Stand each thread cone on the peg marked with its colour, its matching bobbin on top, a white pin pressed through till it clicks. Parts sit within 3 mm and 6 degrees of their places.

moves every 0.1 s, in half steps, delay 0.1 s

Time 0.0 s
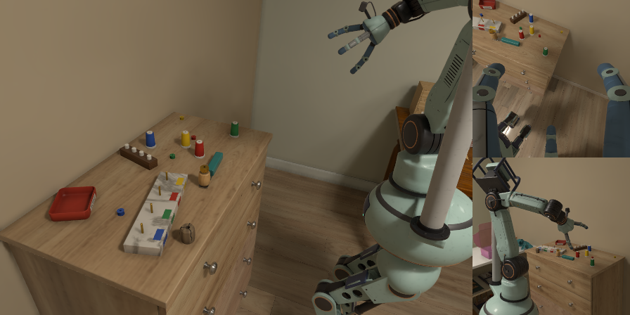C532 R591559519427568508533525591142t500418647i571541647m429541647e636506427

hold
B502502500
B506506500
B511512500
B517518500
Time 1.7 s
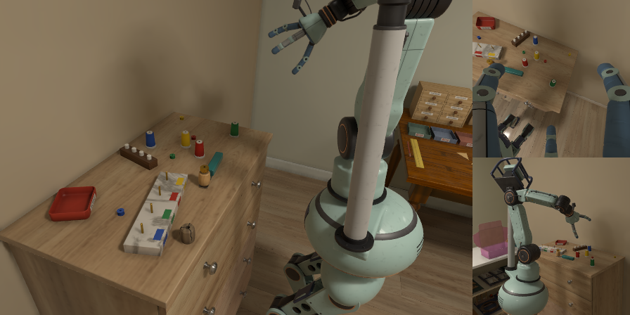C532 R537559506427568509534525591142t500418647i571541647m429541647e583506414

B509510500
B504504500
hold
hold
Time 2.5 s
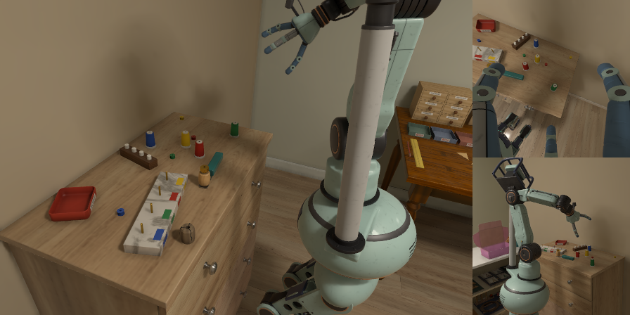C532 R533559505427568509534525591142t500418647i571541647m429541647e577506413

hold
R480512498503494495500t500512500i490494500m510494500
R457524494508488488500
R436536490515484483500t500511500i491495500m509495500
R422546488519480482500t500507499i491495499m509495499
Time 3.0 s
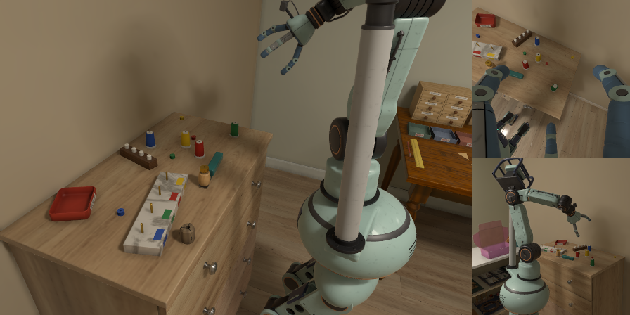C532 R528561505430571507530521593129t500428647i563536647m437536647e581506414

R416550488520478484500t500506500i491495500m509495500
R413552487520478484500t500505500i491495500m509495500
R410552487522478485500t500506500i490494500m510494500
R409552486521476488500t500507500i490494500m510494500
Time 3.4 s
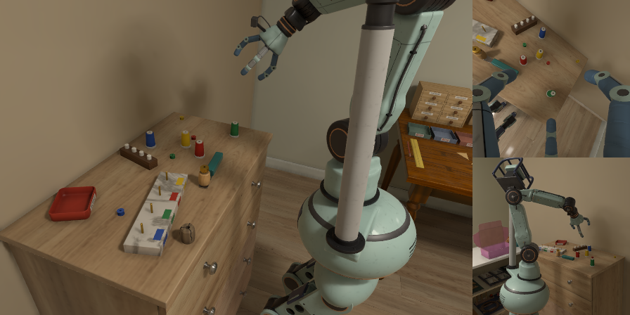C532 R510573502439579508516503599108t500436647i553531647m447531647e590504422

R408554487522476490500t500508500i490494500m510494500
R409556488521476491500t500508500i490494500m510494500
R409556486521474491500t500508500i490494500m510494500
R409556486521474491500t500508500i489494500m511494500
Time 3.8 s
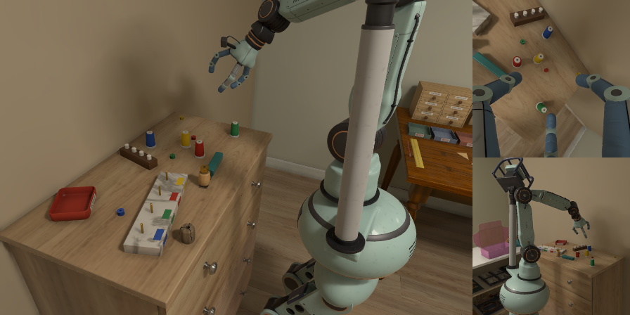C532 R490584499445583510498486599084t500445647i541524647m459524647e586502437

R408554487519474492500t500508500i489494500m511494500
R408554487518474493500t500511500i494497500m506497500
R409556488518474493500t500512500i495497500m505497500
R410556487518472493500t500512500i497498500m503498500
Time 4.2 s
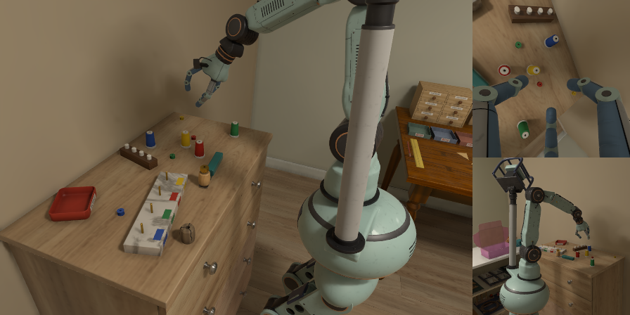C532 R470596496448585512477472593059t500455647i530517647m470517647e571504448

R410556487518472493500t500503500i495497499m505497499
R410556487517472492500t500512496i483490493m517490493
R409556488517472492500t500504499i495497499m505497499
R413552490515474493500t500514496i487492494m513492494
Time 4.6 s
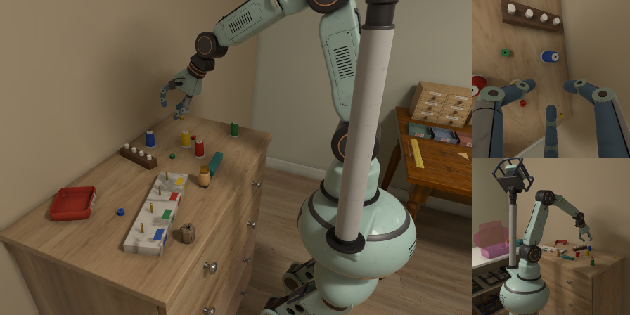C532 R450609493451586513456463582042t500466646i523513645m477513645e552511456

R431542491513480494500t500499502i509505503m491505503
R455530495510486497500
R480514498
R496504501
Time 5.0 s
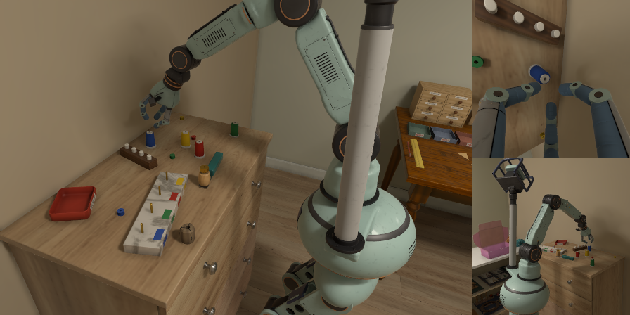C532 R435618490453587514442458570036t500472646i522512645m478512645e537519458

R500500500500500500500
hold
R500504500
R496518498500498500500
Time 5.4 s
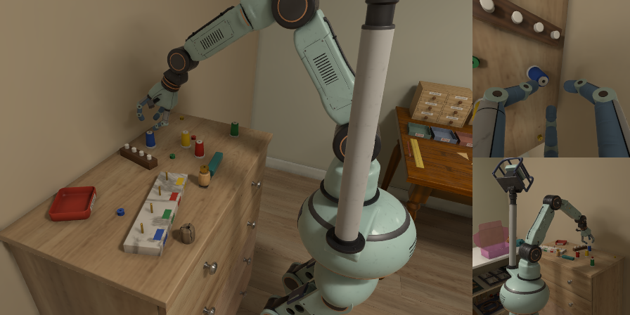C532 R434618490453587514441458569044t500470647i526515646m474515646e536520458

R493534495
R493548495
R498554497
R499544498
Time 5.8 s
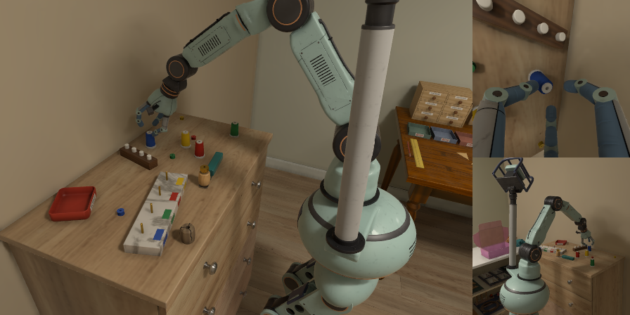C532 R434625489453587513441458569044t500470647i526515646m474515646e533522459

R500530500t500506500i495498500m505498500
R500514500t500512500i490495500m510495500
Rt500512500i490494500m510494500
R500502500t500508500i490494500m510494500
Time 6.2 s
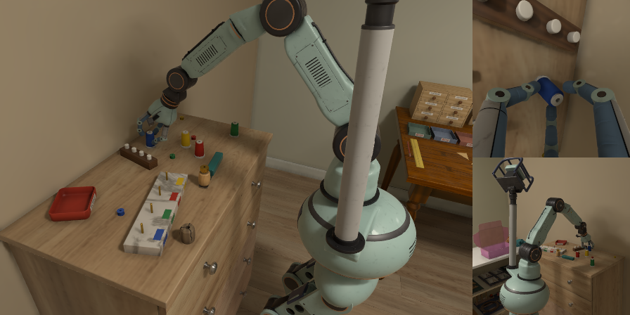C532 R433632489453587513441458569031t500477647i521512647m479512647e530525460

Rt500501500i499499500m500499500
Rt500505498i494496497m505497497
Rt500509495i489493493m510494494
Rt500512494i485491491m514492492
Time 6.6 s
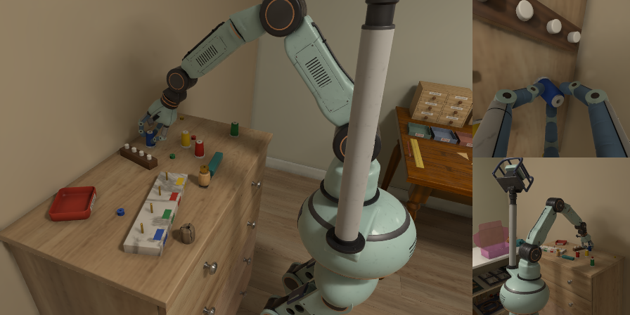C532 R433632489453587513441458569026t500480647i519511647m481511647e530525460

Ri486492493
R500488500500498500500
R500464497502494499500t500510496i487494494
R504448476502490499500
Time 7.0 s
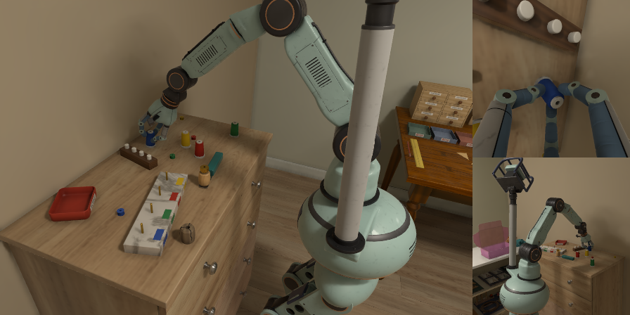C532 R433631489453587513440458568024t500481646i518510646m482511646e530525460

R514444440503484500500
R518454414503480500500
R521464401502478499500
R521478398499476498500
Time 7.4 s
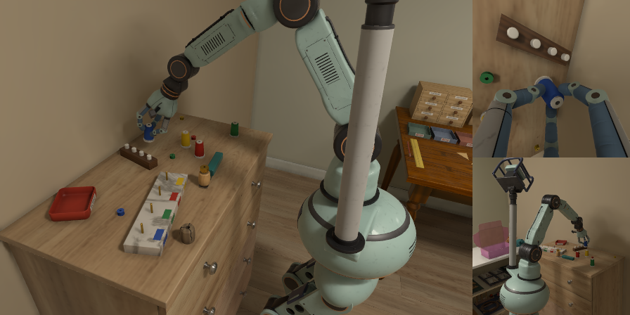C532 R436619475452587509432456559024t500481646i518510646m482510646e540517453

R520484397499476498500
R520486397500476500500
R522490396500476500500
R522492393497476500500
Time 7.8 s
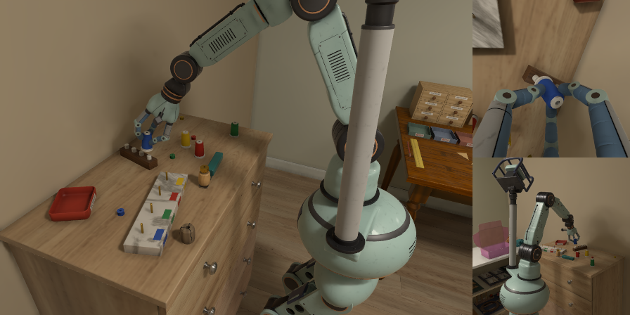C532 R441616452451587500422456545024t500481646i518510646m482510646e545512447

R520492394497476500500
R520494394497476500500
R522496396497476500500
R522494396497476500500
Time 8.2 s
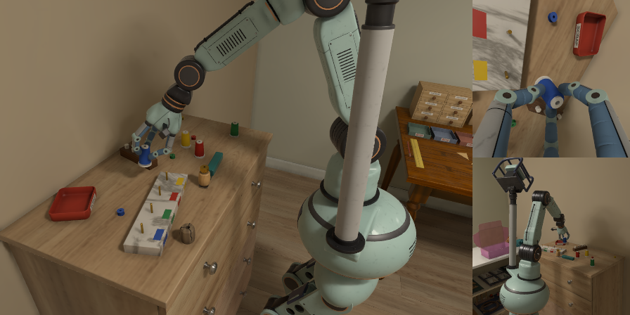C532 R446614428452587491415457531024t500481646i518510646m482510646e549511442

R520496394499476498500
R520498394499476498500
R520498394497476500500
R522498396497476500500i487495494
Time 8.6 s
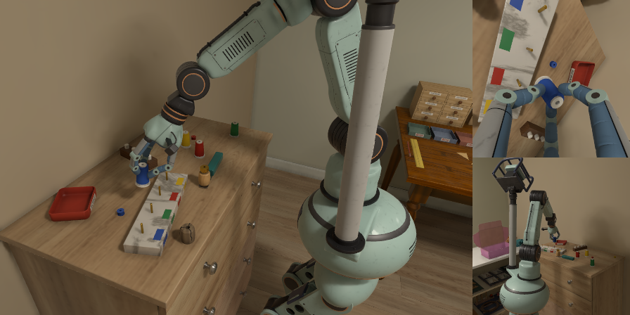C532 R450614408454587483411457518024t500481646i518510646m482510646e549510438

R520498397497476500500
R519498408497480500500
R513500430499484498500
R507500461500490500500
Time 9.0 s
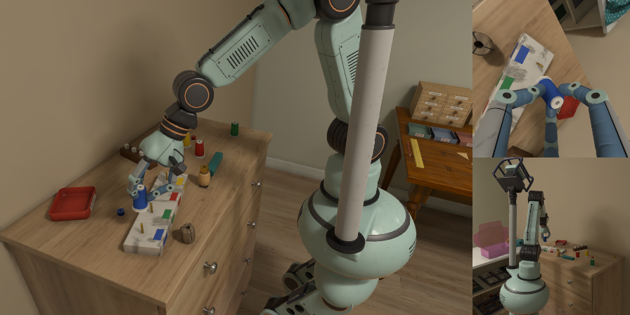C532 R455613385458587475410457503024t500481646i517511646m482510646e548511433

R503500485t500506497i491497496m510495495
hold
R500500500497500500500
hold
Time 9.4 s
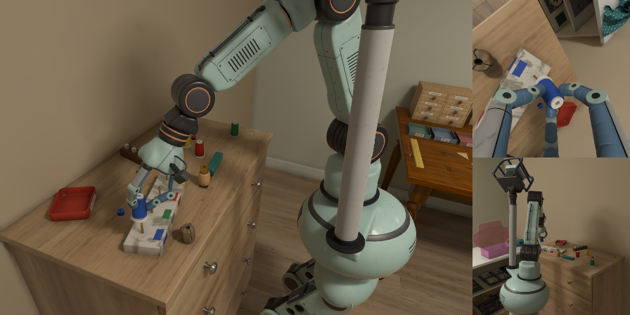C532 R456613380459587473410457499024t500481646i517511646m481511646e547512431

hold
hold
R499510498509488495500
R499522498515480490500
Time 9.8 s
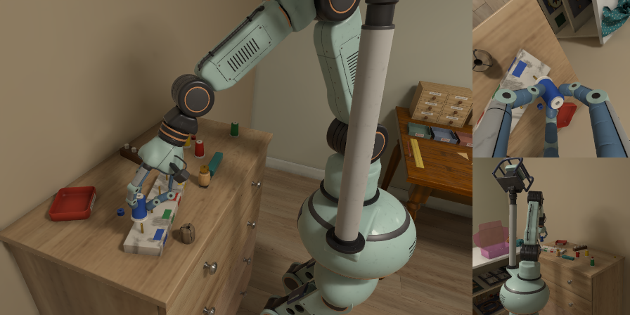C532 R456613380460587472409458498024t500481646i517511646m481511646e546512431

R497530500511486494500
R497530500m511496496
R500528500
R500528500
